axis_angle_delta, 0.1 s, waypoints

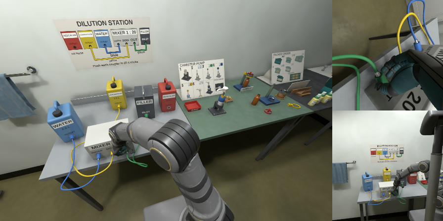R 446 239 50, 38 -41 -83, -3 89 -45, 23, tips 14 21 104, 21 56 105, 5 55 105. Base. Camera 21 136 658, 73 -21 -65, -27 -96 0

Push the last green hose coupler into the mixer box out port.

position: 0.0 -0.1 0.1; gripper: 2.0; thumb: -0.2 0.4 0.0; index: -0.1 -0.2 0.0; middle: 0.1 -0.2 0.0
base: -0.1 0.0 0.0
